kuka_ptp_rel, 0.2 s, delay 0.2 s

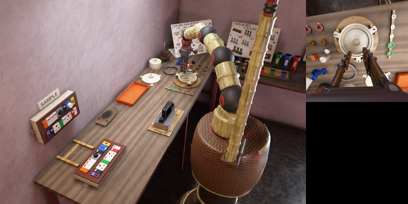R joints 54 57 15 45 0 62 -50, 500 -652 111, 0 -1 -100, 8 100 -1, 40. Torso joints 265. Base. Camera -47 1043 1122, 35 -72 -61, -90 -44 0

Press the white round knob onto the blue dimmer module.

PTP_REL {A1 -0.12, A2 -0.48, A3 0.26, A4 0.40, A5 -0.09, A6 -0.27, A7 0.16}
SET_base({forward 1.0, left -42.2, turn_left 0.00})
